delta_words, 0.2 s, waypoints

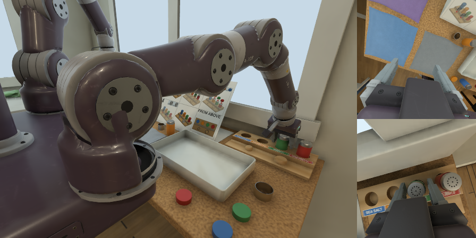R 425 333 614, 37 87 32, 65 0 -76, 56. L -317 147 864, 5 100 7, 82 0 -57, 94. Base. Camera 393, 1 37 93, 100 -2 0

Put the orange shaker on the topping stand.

R left 39 up 48 near 28 tipaway 0 L right 0 tipaway 0 B501500499
